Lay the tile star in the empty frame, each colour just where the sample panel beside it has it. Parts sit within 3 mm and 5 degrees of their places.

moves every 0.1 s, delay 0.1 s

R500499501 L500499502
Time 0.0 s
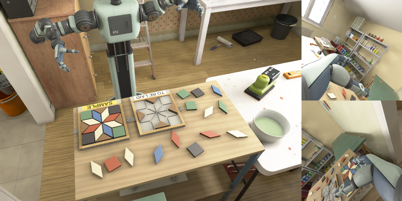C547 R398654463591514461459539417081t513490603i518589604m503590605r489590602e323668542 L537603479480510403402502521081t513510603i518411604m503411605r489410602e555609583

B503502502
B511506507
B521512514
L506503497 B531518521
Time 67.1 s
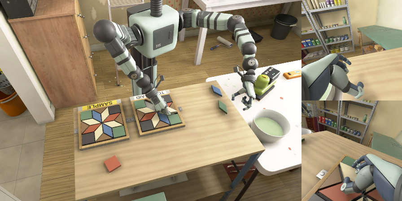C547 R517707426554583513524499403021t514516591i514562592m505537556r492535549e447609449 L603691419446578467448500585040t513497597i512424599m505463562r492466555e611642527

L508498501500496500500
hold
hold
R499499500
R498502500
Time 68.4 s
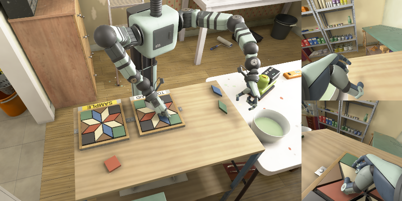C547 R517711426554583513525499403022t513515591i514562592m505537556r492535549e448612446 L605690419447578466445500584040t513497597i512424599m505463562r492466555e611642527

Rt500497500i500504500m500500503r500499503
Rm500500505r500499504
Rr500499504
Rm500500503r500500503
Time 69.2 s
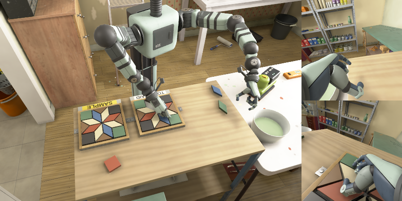C547 R518710426554583514526500403027t513512591i514566592m505537562r492534555e448611447 L605690419447578466445500584040t513497597i512424599m505463562r492466555e611642527

R520485513499489501500
R529486519499484501500
R533489521500482501500
R534493521500482501500
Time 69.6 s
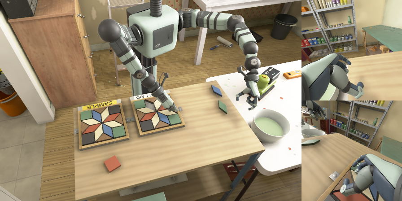C547 R529704433548584524546499411027t513512591i514566592m505537562r492534555e455607449 L605690419447578465445500584040t513497597i512424599m505463562r492466555e611642527

R534495521499482501500
R533496522499482501500
R534496522499481501500
R534497522499482500500
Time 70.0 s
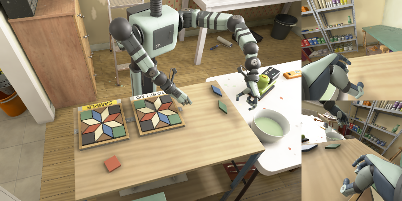C547 R544703442538585535568500427027t513512591i514566592m505537562r492534555e466607450 L605690419447578466445500584040t513497597i512424599m505463562r492466555e611642527

R534498522499482500500
R534499522499482501500
R534500521499482501500
R534500522499482500500
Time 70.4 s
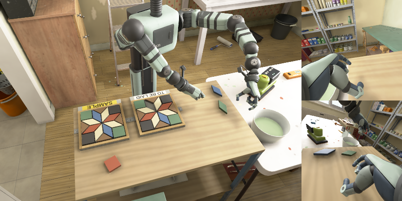C547 R559703452526586543586500448027t513512591i514566592m505537562r492534555e479609451 L605690419447578466445500584040t513497597i512424599m505463562r492466555e611642527

R534501522499482500500
R534502522498482500500
R534503522498482500500
R534504522499482500500
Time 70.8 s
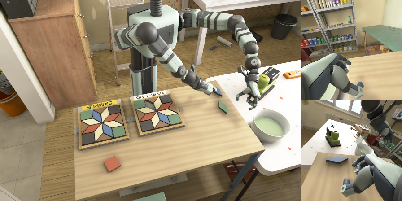C547 R574704461513588546596500474027t513512591i514566592m505537562r492534556e493615453 L605690419447578465445500584040t513497597i512424599m505463562r492466555e611642527

R533506522499482499500
R532508521499482499500
R526511517499484500500
R519512513499487500500
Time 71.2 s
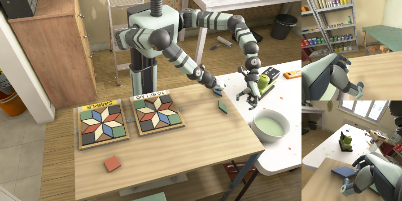C547 R588708469500588547600499500027t513512591i514566592m505537562r492534556e506625456 L605690419447578465445500584040t513497597i512424599m505463562r492466555e611642527

R509508507499492499500
hold
hold
hold
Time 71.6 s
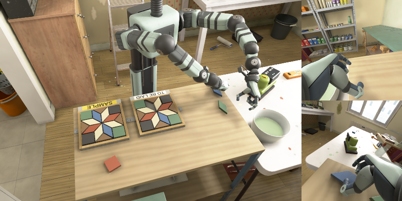C547 R591710471498589546600499507027t513512591i514566592m505537562r492534556e509629457 L605690419447578465445500584040t513497597i512424599m505463562r492466555e611642527

hold
hold
R498500500
R497500500
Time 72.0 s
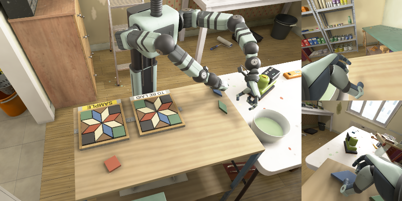C547 R591710471498589546600499507027t513512591i514566592m505537562r492534556e509629457 L605690419447578465445500584040t513497597i512424599m505463562r492466555e611642527

hold
R497499500
hold
hold
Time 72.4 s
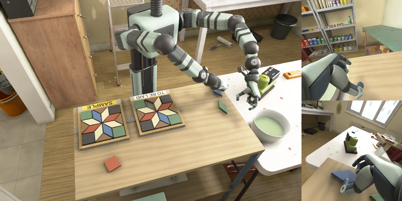C547 R590710471498589546600499507027t513512591i514566592m505537562r492534556e509629457 L605690419447578465445500584040t513497597i512424599m505463562r492466555e611642527

R499507501500502500500
R499513501500503500500
R499513501500502500500
R499508500t500502500i500498500
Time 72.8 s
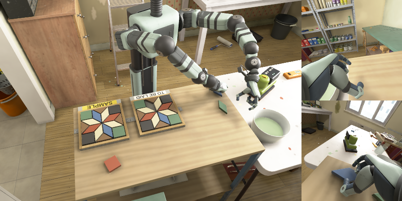C547 R591715471499589546600499504027t513512591i514566592m505537562r492534556e509632456 L605690419447578465445500584040t513497597i512424599m505463562r492466555e611642527

R498504501t500505500i500495500
R498501501i500495500
Ri500495500
Rt500499499i500498499
Rt500502499i501496498m500500499r500500498
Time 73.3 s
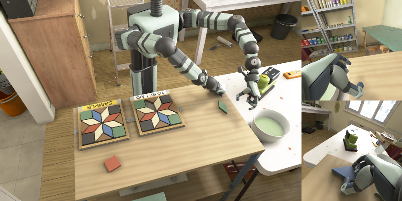C547 R590716471499589546600499504022t513515591i514562592m505537562r492534556e510633456 L605690419447578465445500584040t513497597i512424599m505463562r492466555e611642527

Rt500505499i501494498m500500497
Rr500500497
R498498500500501500500t500506499i501494499m500500497
R495492499500503500500t500507498i501493498m500500497r500500498
R490484498500505500500r500500498
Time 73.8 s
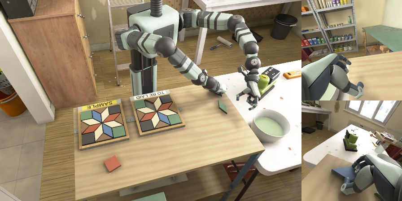C547 R590716471499589546600499503021t513515591i514561592m505537558r492534552e509631456 L605690419447578465445500584040t513497597i512424599m505463562r492466555e611642527

R484483496499511500500t501507498m500500497r500500498
R480485494499516500500t501505499i501494499r500500498
R478488494499518500500t500503499i500496499m500500498r500501498
R477491494499519500500
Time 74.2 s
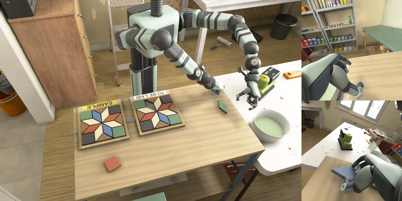C547 R584709468508589545599499484021t514516591i514562592m505537555r492534550e502619456 L605690419447578465445500584040t513497597i512424599m505463562r492466555e611642527

R477493493500519501500m500500501
R477493493500519501500r500501500
R476494493499519500500
R476495494499519500500
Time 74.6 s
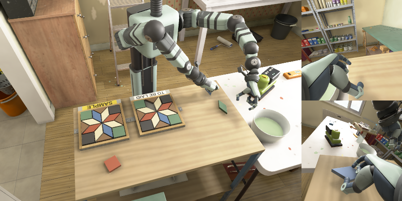C547 R575706465520589540590500457021t514516591i514562592m505537556r492535549e495610458 L605690419447578466445500584040t513497597i512424599m505463562r492466555e611642527

R476495494499519501500
R477495494499519501500
R477496494499519501500e494489506
R477497494500519501500e496490508 Le499505497
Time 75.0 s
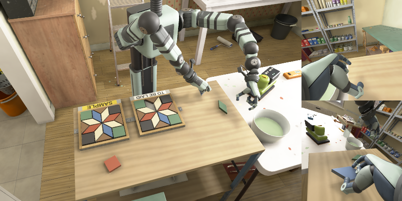C547 R565704462530590532574500433021t514516591i514562592m505537556r492535549e491604461 L605690419447578465445500584040t513497597i512424599m505463562r492466555e611642527

R476497493500520500500
R476497493499520501500
R477497494499519501500
R477498494499519501500
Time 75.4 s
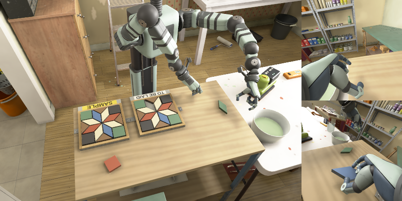C547 R555703459537590522551500414021t514516591i514562592m505537556r492535549e492598468 L605690419447578466445500584040t513497597i512424599m505463562r492466555e611643527

R477498494500519501500
R477498494500520500500
R477498494500520500500
R477498494500519501500e510499515
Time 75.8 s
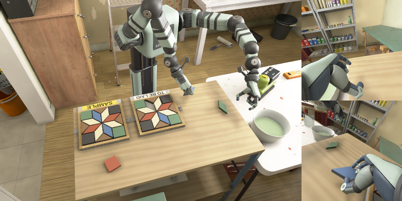C547 R545703456541591510525500403021t514516591i514562592m505537556r492535549e497595479 L605690419447578466445500584040t513497597i512424599m505463562r492466555e611643527

R476499494500520501500e508502507
R476499493500520500500e506504501
R477500494500520500500e505505499
R478500494500519501500e504505496
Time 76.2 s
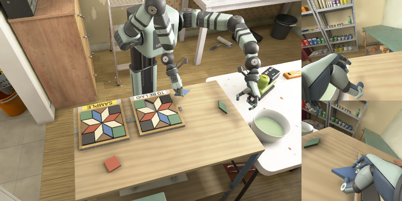C547 R536703453542591498496500400021t514516591i514562592m505537556r492535549e499596481 L605690419447578465445500584040t513497597i512424599m505463562r492466555e611643527

R477499494500519501500e503505494
R477499494500519500500e504504497
R477500494500520500500e504503501
R477500494500520501500
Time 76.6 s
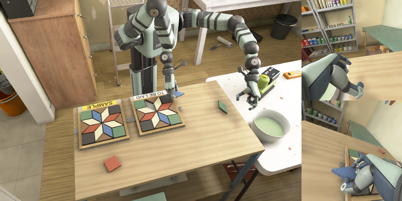C547 R526703450539591487467501406021t514516591i514562592m505537556r492535549e501597480 L605690419447578466445500584040t513497597i512424599m505463562r492466555e611643527

R477500494500519501500
R477500494500519500500
R477501494500519500500
R478501494500519501500
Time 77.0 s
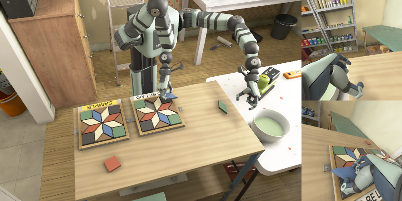C547 R516703447533592477441501419021t514516591i514562592m505537556r492535549e501597480 L605690419447578465445500584040t513497597i512424599m505463562r492466555e611643527

R478501494501519501500
R479501494501518500500
R486501496500512500500
hold
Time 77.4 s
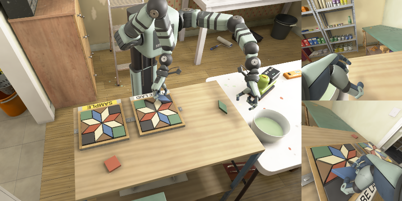C547 R507704444525592470422501438021t514516591i514562592m505537556r492535549e501598478 L605690419447578465445500584040t513497597i512424599m505463562r492466555e611643527

hold
hold
hold
R490501498500508500500
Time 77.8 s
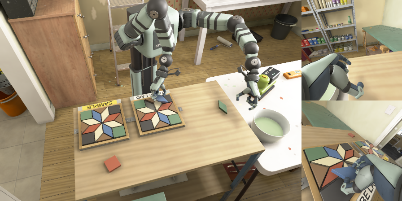C547 R507704444524592469421501439021t514516591i514562592m505537556r492535549e501598478 L605690419447578465445500584040t513497597i512424599m505463562r492466555e611643527

R481502495500516500500
R478503493501519500500
R478503493501519500500
R478506494500517500500
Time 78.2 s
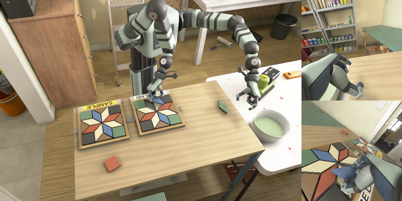C547 R500705441517592466409501458021t514516591i514562592m505537556r492535549e499599474 L605690419447578465445500584040t513497597i512424599m505463562r492466555e611643527

R480507495500515500500
R488505497500509500500
R496501499
hold
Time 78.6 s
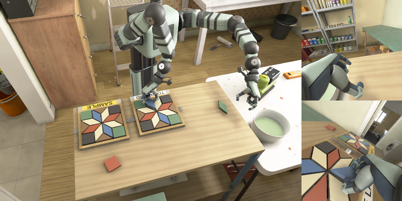C547 R493707439511592463403501475021t514516591i514562592m505537556r492535549e498601470 L605690419447578466445500584040t513497597i512424599m505463562r492466555e611643527

hold
hold
R499505501
R499510501
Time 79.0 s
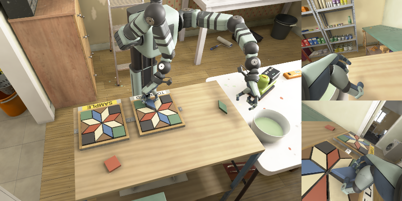C547 R493708439511592463403501475021t514516591i514562592m505537556r492535549e499602470 L605690419447578465445500584040t513497597i512424599m505463562r492466555e611643527

R500509501
R500506500t499502500r500500501
R499504500t500501500i500499500r500500501
R499502500t500499500i500501500r500500499
